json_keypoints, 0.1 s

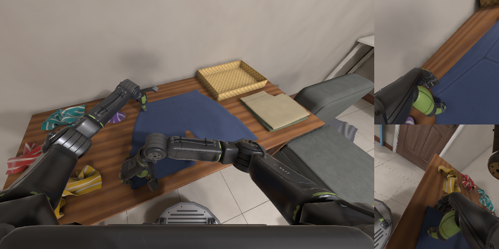R 255 194 798, -1 1 -100, -22 98 1, 49, tips 15 15 124, 21 79 125, 4 79 125, -12 80 122, -27 82 109. L 674 248 799, 0 0 -100, -98 -18 0, 49, tips 15 -15 124, 21 -79 126, 4 -79 125, -12 -79 122, -27 -81 109. Base. Head 0 52. Camera 98 2 1351, 61 0 -79, 0 -100 0
{"right": {"points": [257.0, 193.5, 918.2, 262.9, 160.9, 797.8, 248.0, 227.8, 798.5], "thumb": [14.9, 15.2, 124.4], "index": [21.0, 78.7, 125.2], "middle": [4.1, 78.7, 125.1], "ring": [-12.4, 79.6, 121.8], "little": [-27.2, 81.7, 109.1]}, "left": {"points": [673.3, 247.5, 918.9, 639.9, 241.5, 798.8, 707.7, 253.9, 799.1], "thumb": [15.0, -14.8, 124.3], "index": [21.0, -78.6, 125.6], "middle": [4.1, -78.9, 125.4], "ring": [-12.4, -79.3, 121.7], "little": [-27.1, -80.8, 109.0]}, "base": [0.0, 0.0, 0.000], "head": [0.000, 0.906]}

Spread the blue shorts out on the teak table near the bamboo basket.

{"right": {"points": [257.8, 192.9, 913.2, 263.6, 161.0, 792.7, 248.8, 227.8, 793.7], "thumb": [15.4, 15.3, 123.9], "index": [20.9, 78.3, 125.2], "middle": [4.1, 78.9, 125.2], "ring": [-12.5, 79.4, 121.7]}, "left": {"points": [673.7, 248.8, 913.4, 641.3, 242.3, 793.0, 709.0, 254.7, 793.8], "thumb": [15.2, -15.1, 124.4], "index": [21.0, -78.8, 125.6], "middle": [4.0, -79.4, 125.4], "ring": [-12.5, -79.6, 121.6]}, "head": [0.002, 0.905]}
